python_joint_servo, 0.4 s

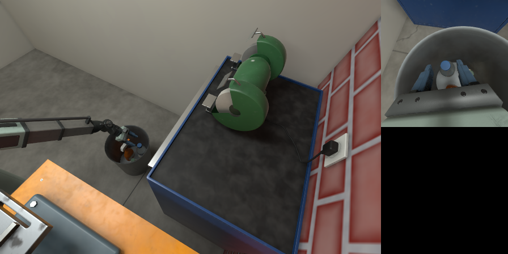R joints 18 49 119 137 -58 -35 -85, 644 -309 337, 24 -60 -76, -93 -38 0, 58. Camera 268 -871 1488, 49 20 -85, 46 -89 6
arm.servo_j([0.319, 0.854, 0.119, 0.137, -1.019, -0.611, -1.487])
arm.gripper.move(0.058)

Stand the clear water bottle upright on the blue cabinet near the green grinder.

arm.servo_j([0.342, 0.808, 0.145, 0.163, -1.080, -0.574, -1.431])
